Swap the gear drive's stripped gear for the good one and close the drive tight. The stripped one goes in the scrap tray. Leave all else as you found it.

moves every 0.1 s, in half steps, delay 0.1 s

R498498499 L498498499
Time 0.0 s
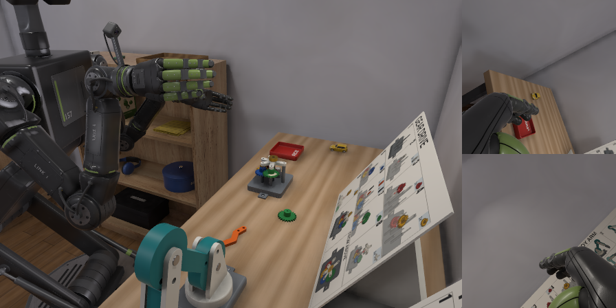C525 R486529404597503522522478405096t515488623i521606624m504606625r487607622l472604602e415608405 L485578523561498421424474441096t515512623i521394624m504394625r487393622l472396602e384627556

R498492499 L498492499
R498478499e502480501 L498478499e502482501
R497462501e500464500 L497462501e500464500
R497450501e502454501 L497450501e502456501
R498452499e503456499 L498452499e504458500
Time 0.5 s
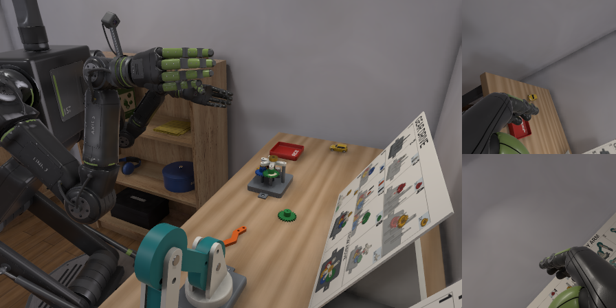C525 R486522404597503522522478405096t515488623i521606624m504606625r487607622l472604602e416601405 L485571523561498421424474441096t515512623i521394624m504394625r487393622l472396602e385621556

R498458499e498460499 L498458499e500458500
R498474499e489474499 L498474499e489466499
hold
hold
hold
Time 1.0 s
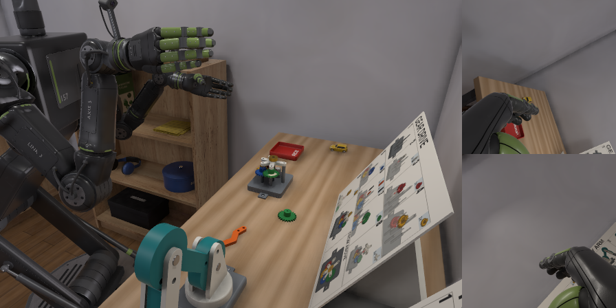C525 R486517404597503522522478405096t515488623i521606624m504606625r487607622l472604602e415595405 L485565523561499421424474441096t515512623i521394624m504394625r487393622l472396602e384614556

hold
hold
B501500497
B505500487
B511499473
R501500498 B516498458
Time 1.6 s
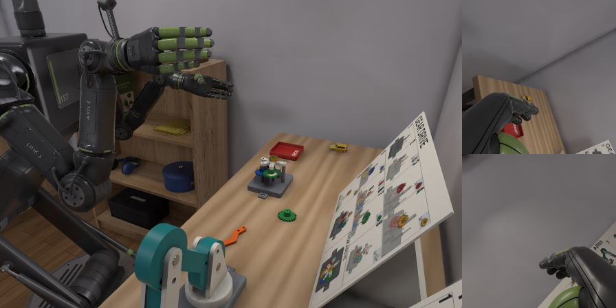C525 R485516401598502520520477405096t515488623i521606624m504606625r487607622l472604602e414595403 L487565520559498420422474443096t515512623i521394624m504394625r487393622l472396602e389614555

B521497446
B525496436
B527496430
B528496428
B528496428
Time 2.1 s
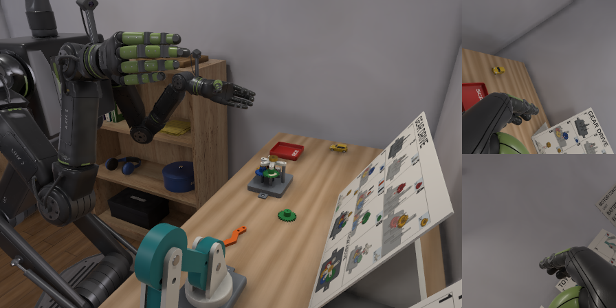C525 R476517371600503497498478403096t515488623i521606624m504606625r487607622l472604602e407595387 L505565486540498408411474462096t515512623i521394624m504394625r487393622l472396602e419614541

B526496434
B522496442
B518497453
B513498466
B508499481
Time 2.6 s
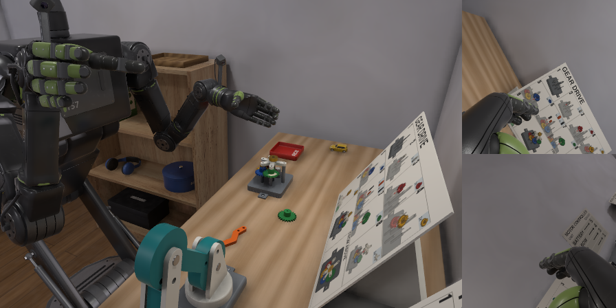C525 R461517343597503476477478405096t515488623i521606624m504606625r487607622l472604602e398595376 L515565449519499402405474482096t515512623i521394624m504394625r487393622l472396602e441614524

L498496504
hold
hold
hold
hold
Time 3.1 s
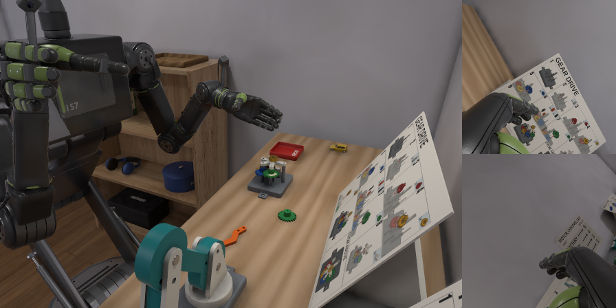C525 R459517341596503473475478406096t515488623i521606624m504606625r487607622l472604602e398595375 L515565446517498401405474484096t515512623i521394624m504394625r487393622l472396602e442614523

hold
hold
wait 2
Lr500501500
Li501500500m501500500r500518501l500505503
Li502500500r501547490l503533506
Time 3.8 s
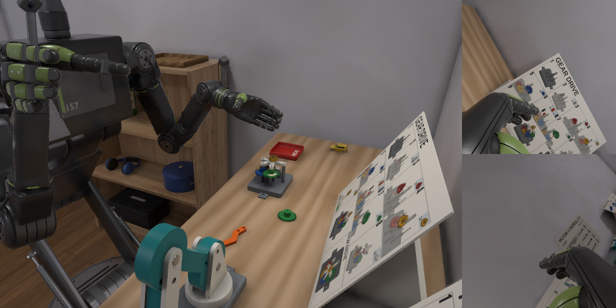C525 R460517341596503473475478406096t515488623i521606624m504606625r487607622l472604602e398595375 L515565446517498401405474484096t515512623i521394624m504394625r487395622l472396602e442614523

Li502500500m502500500r502562461l507560489
Lr502542450l507556459
Lr501515459l502527455
Lr501502482l501504474
hold
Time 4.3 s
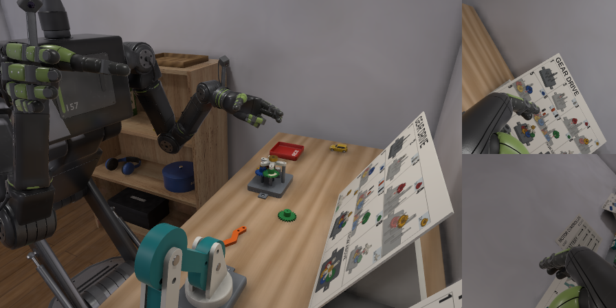C525 R460517341596503473475478406096t515488623i521606624m504606625r487607622l472604602e398595375 L515565446517498401405474484096t515512623i523394624m506394625r490459570l478462566e442614523

L497498501502500501500t500496501i500506501m500505500r500500498l501500496
L501496503514500503500t500488501i500515501m500512500
L504492504530500503500t500488501i501514501m500512500r500500499
L508488506549500509500t500487500i501511500m500512500
L513488506564500511500t500488500i500511500m500512500
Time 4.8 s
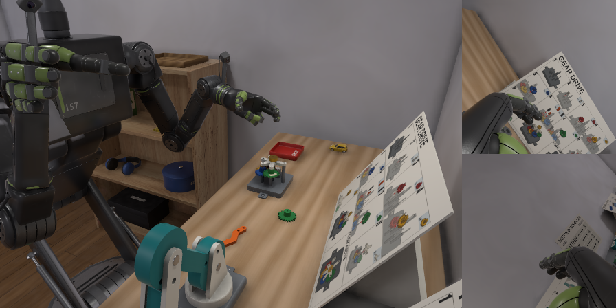C525 R460517341596503473475478406096t515488623i521606624m504606625r487607622l472604602e398595375 L516565447517514402405474480078t515500624i524409626m506406625r490460566l479461560e455609524

L516488508574500512500t500487500i500511500m500512500
L516488508580500515500t500487500i500511500m500512500e644380489
L513488509572500513500t500489500i500505500m500512500e618380491
L510490507557500510500t500492500i500506500m500505500e581398493
L507492504549500509500t500498500m500504500e566390506
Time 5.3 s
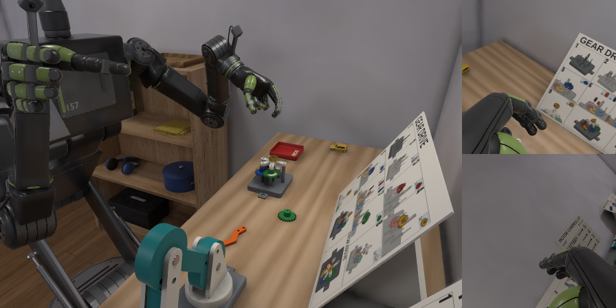C525 R460517341596503473475478406096t515488623i521606624m504606625r487607622l472604602e398595375 L520565449512572432408482465042t515481624i524424626m506425625r490460566l479461560e488581522

L506494501549500509500t500501500i500502500m500501500e561366526
L508504502549500509500t500492499i499505499m500506499r500500499l500499498e548362521
L510506503549500509500t500499500i500501500m500501500r500499500l500500499e534370503
L510508503548510506500r500499500e521382497
L510512503548534502500t500503500r500500501e509402504
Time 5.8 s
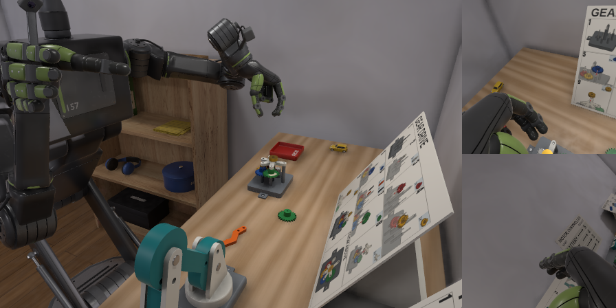C525 R460517341596503473475478406096t515488623i521606624m504606625r487607622l472604602e398595375 L523566451505596471409493460033t515477624i523429625m506429625r490460566l479461559e499547524

Re497498501 L510518503545558500500t500501500i500499500e498432517
L507518504532572498500e490470538
L503520504518578500500e485500553
L498518504507582499500e477514560
L499518502501584498500e474520565
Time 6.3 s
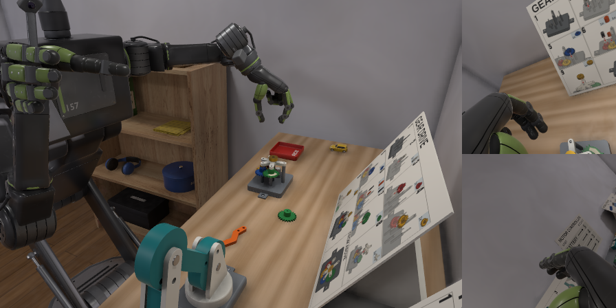C525 R460517341596503474475478406096t515488623i521606624m504606625r487607622l472604602e398595375 L525572453499600500401499516036t515479624i524428626m506428625r490460566l479461559e497539535

L497518501498586499500
L497518501498584499500
L497516501498584499500
L497516501498584499500
L499516502500584500500
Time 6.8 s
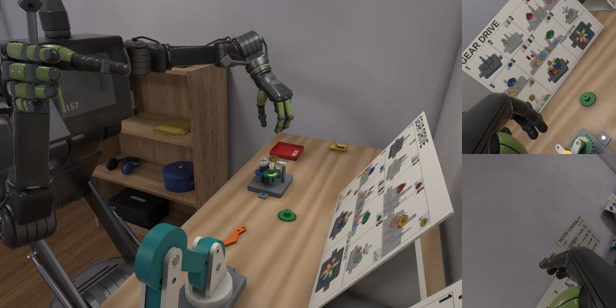C525 R460517341596503474475478406096t515488623i521606624m504606625r487607622l472604602e398595375 L525577454500600501442499581036t515479624i524428626m506428625r490460566l479461559e491543546

L500516500500584500500
L498514499497584501500
L497516501498584499500
L499516502500584500500
L499514502500584500500e526508439
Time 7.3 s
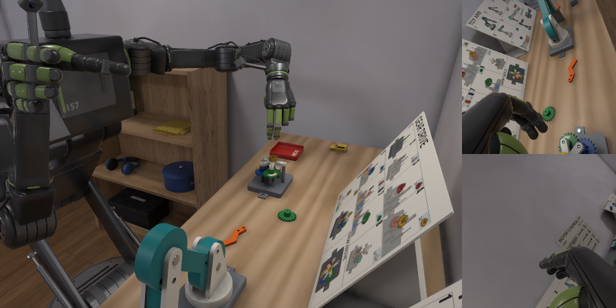C525 R460517341596503473475478406096t515488623i521606624m504606625r487607622l472604602e398595375 L526582455500600500516500599036t515479624i524428626m506428625r490460566l479461559e495547539

L497514501501584498500
L499514502501584498500
L499514502500584500500e522494419
L499514502501582498500
L499512502501574498500
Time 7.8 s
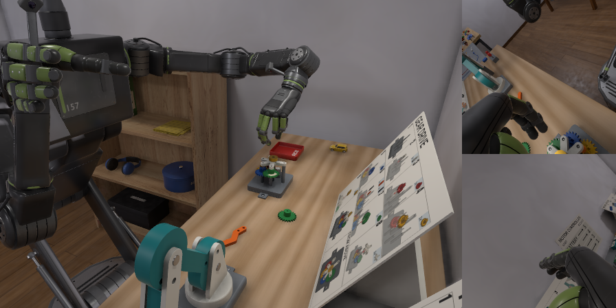C525 R460517341596503473475478406096t515488623i521606624m504606625r487607622l472604602e398595375 L526587455500600499581501559036t515479624i524428626m506428625r490460566l479461559e500547519

L497510501503562499500
L497508501503546499500
L499504502501530498500e504486469
L499502502501516498500
hold
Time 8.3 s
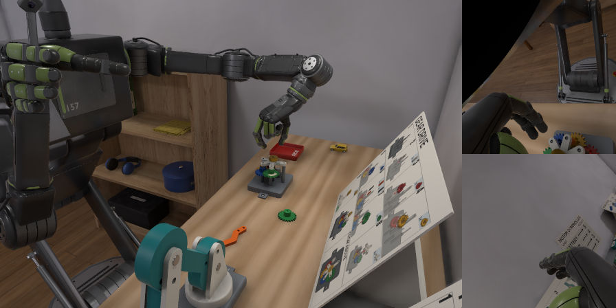C525 R460517341596503473475478406096t515488623i521606624m504606625r487607622l472604602e398595375 L526590455500600500598500518036t515479624i524428626m506428625r490460566l479461559e501545509

hold
L497498501500500500500
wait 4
L496496500
L496494500
hold
hold
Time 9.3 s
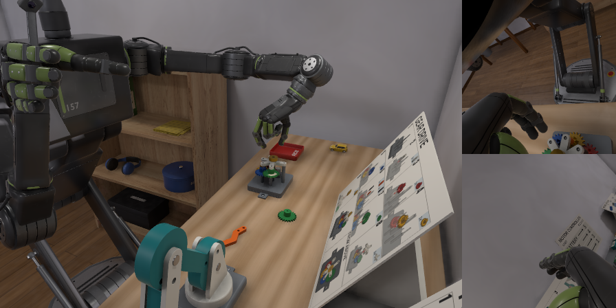C525 R460517341596503473475478406096t515488623i521606624m504606625r487607622l472604602e398595375 L526589456500600500599500517036t515479624i524428626m506428625r490460566l479461559e501545509

hold
L501512498
L505528498
L506536496e498510486
L504534497e499508488
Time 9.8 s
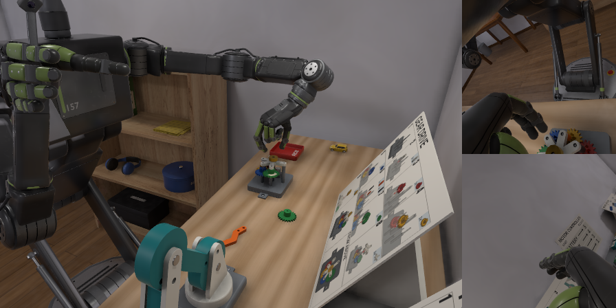C525 R460517341596503473475478406096t515488623i521606624m504606625r487607622l472604602e398595375 L527595455500600500599500517036t515479624i524428626m506428625r490460566l479461559e501547507

L501528498
L497522501
L497510501
L497502501
hold
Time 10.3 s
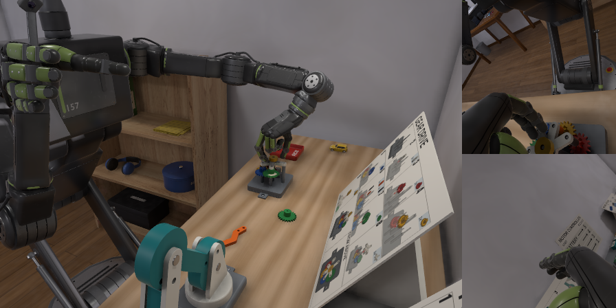C525 R460517341596503473475478406096t515488623i521606624m504606625r487607622l472604602e398595375 L528600455500600500599500517036t515479624i524428626m506428625r490460566l479461559e501548507

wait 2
Lt500488500i500512500m500512500
Lt500494499i500503499m500503499r500500499
Lt502480494i499511497m500510496r500500497l500499498
Lt500497500i500505500m500505500r500500499l500499500
Lt500505501i500497501m500500501r500500501l500500501
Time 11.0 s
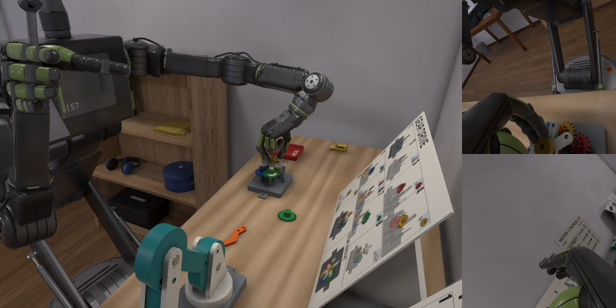C525 R460517341596503473475478406096t515488623i521606624m504606625r487607622l472604602e398595375 L528600455500600500599500517019t515470623i524435625m506436624r490460565l478461558e501548507

Lt501488496i499505498m500504498r499500500l501500500
Lt504469487i498513495m499512494r500500497l501500497
Lt504468487i498515495m499514494
L496498500500494500500t504472489r500500497
L496498500500484500500t504471488i498516495m500514494r500500497l501500498
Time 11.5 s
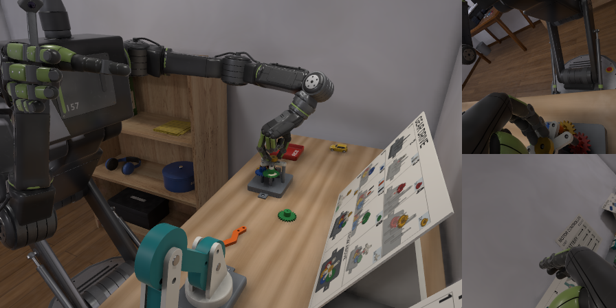C525 R460517341596503473475478406096t515488623i521606624m504606625r487607622l472604602e398595375 L528600455500600500598500518017t515468623i524436625m505437624r490460562l479461556e501549507

L497498501498472499500t504470487m500514494l501499498
L497500501498456499500t505467485i497517494m500515493r500500497l500499498
L497500501500438500500t506465483i496518493m500516492l500500498
L496500503500422500500t506463481i496519492m500518491r500499497l500500498e487506581
L496500503499412502500t507461480i497520492l500499498
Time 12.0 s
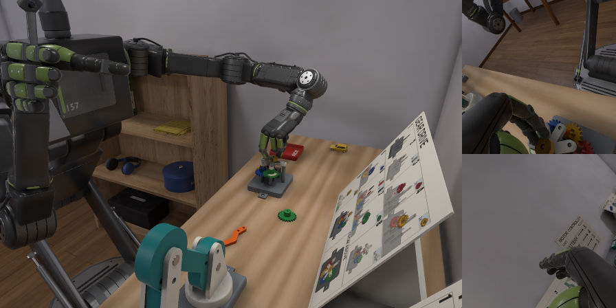C525 R460517341596503474475478406096t515488623i521606624m504606625r487607622l472604602e398595375 L528600455501600500579499561016t514468623i523437625m507437624r490460558l479460553e499550521

L495500502499406502500
L495502502500402500500r500499499l500499499e470490592
L495502502500400500500
L495502502500406500500t507462481r499499499
L493502501500414500500
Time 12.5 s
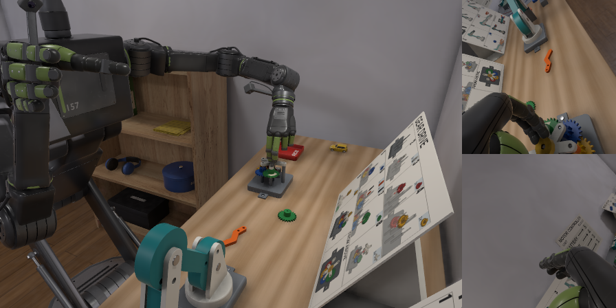C525 R460517341596503473475478406096t515488623i521606624m504606625r487607622l472604602e398595375 L528600455500600500503500600016t514468623i523437625m508437624r490458556l478459551e493548543

L493502501500420500500t507464482i498518493r500498499
L493502501500424500500
L494502499500424500500
L494502499500420500500t509465483i496517493m497518491
L494502499500416500500
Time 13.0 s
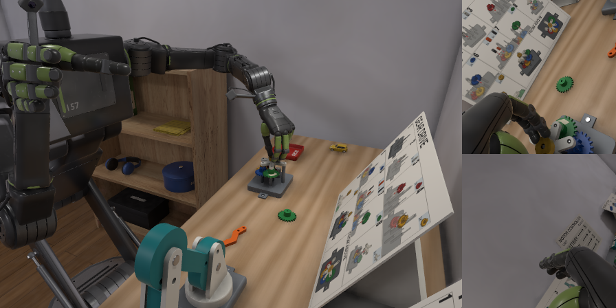C525 R460517341596503473475478406096t515488623i521606624m504606625r487607622l472604602e398595375 L527600455500600500435500576016t513468623i525437625m508436624r490457556l478459551e490546547

L496502498500412500500
L496500498500408500500t509465482i497519492m499519491
L496500498502404501500t508463481i497521492
L497500496502402501500e532518413
L497500496502402501500
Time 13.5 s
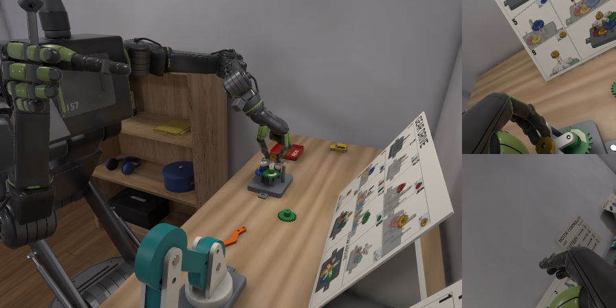C525 R460517341596503473475478406096t515488623i521606624m504606625r487607622l472604602e398595375 L527600455500600499400500500016t516468623i525437625m508437624r490457556l478459551e496551533

L499500497502400501500e523514404
L499500497502400501500t506464482i495519492e520488410
L499500497502402501500e517464410
L501500498502404501500t506465483m498517492e513450415
L501500498500406500500e507446428
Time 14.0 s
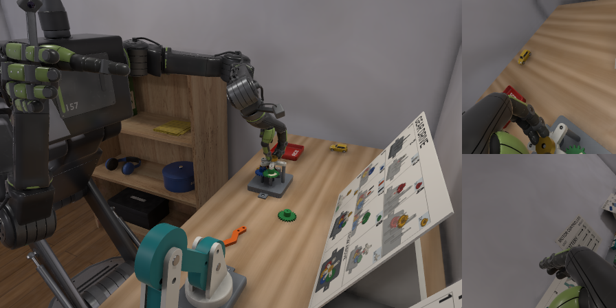C525 R460517341596503473475478406096t515488623i521606624m504606625r487607622l472604602e398595375 L527600455499600499439499421016t516468623i523436625m507437624r490457556l478459551e501546510

L500498500501412498500t506463481i497520492m498518491e502452436
Re502500501 L502498501500426500500e499466448
L502498501500440500500e496482462
L499498502500458500500t506462480i498522491e497490474
L499498502500474500500
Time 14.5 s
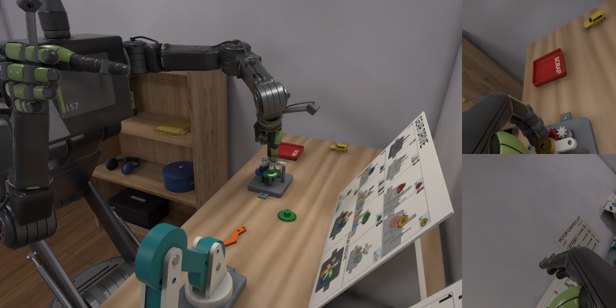C525 R460517341596503473475478406096t515488623i521606624m504606625r487607622l472604602e397595376 L527600454500600500497500400016t517468623i522436625m505438624r490457556l478459551e501538498

L499498502500488500500
hold
Lt504462481i497521492m500516492
hold
Lt502474489i499514495m500511495
L501498503t500494498i500504499m499503499e499490493
L501496503500504500500t500502500i500499500m499499500e499486497
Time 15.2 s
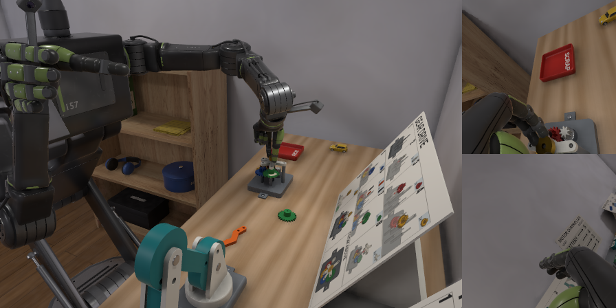C525 R460517341596503473475478406096t515488623i521606624m504606625r487607622l472604602e397595376 L527600454500600500503500400016t517468623i523436625m506438624r490457556l478459551e501537497

L500496500500514500500t500503500i500497500m500496500e499488502
L500496500500530500500t500507500i500493500m500493500r500501501l500500501
L500496500500548500500t499509500i500491500m501491500r500502504l500500503
L498496499500566500500t499506501i500496500m501493501r500501503l500501503
L497496501500584500500t499503501m501497501r500502506l501502505
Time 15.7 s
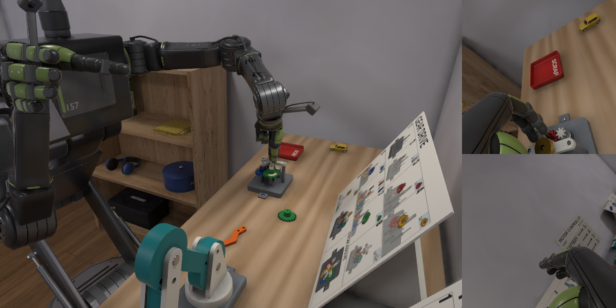C525 R460517341596503474475478406096t515488623i521606624m504606625r487607622l472604602e398595376 L528600454500600500475500403034t516477624i523427625m506429624r490458558l478459553e501534501

L497496501500596500500r500501504l500501503e499476555
L497498501500600500500t499500500m500501500r499500504l500500503
L496498503500602500500t499499500r500500502l500500502
L496498503500602500500r500500502e487488590
L496498503500602500500r500500502
